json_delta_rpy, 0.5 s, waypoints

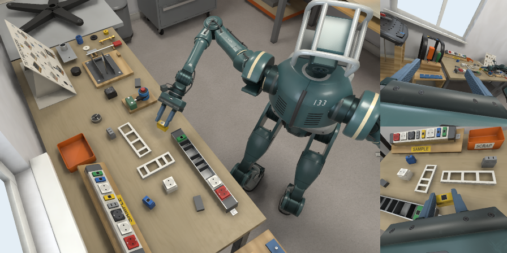R 368 -480 860, 79 -3 -61, -4 -100 0, 38. L 352 438 1037, 71 -70 -7, -69 -71 15, 110. Base. Camera 993 107 1893, -51 -36 -78, -56 83 -2

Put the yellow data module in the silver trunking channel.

{"right": {"position": {"x": 21.5, "y": 96.3, "z": 14.6}, "rotation": {"roll": -0.2, "pitch": -0.4, "yaw": 32.7}, "grip": 0.28}, "left": {"position": {"x": -0.1, "y": 0.0, "z": 0.0}}, "base": {"forward": -0.1, "left": -0.1, "turn_left": 0.0}}
